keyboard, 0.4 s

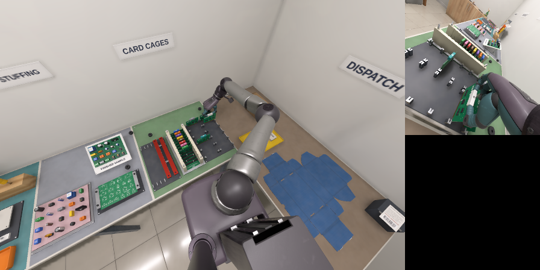R 50 720 640, -2 100 -1, -88 -2 -48, 22, tips 17 21 107, 17 71 107, 6 44 68, -10 40 61, -21 40 55. Base. Camera 824, 0 84 55, 100 0 0

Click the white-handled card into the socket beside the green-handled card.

> a35 r47 s59 x15 index 0 -1 0 middle 0 0 -2 ring 0 0 -1 little -1 1 -2
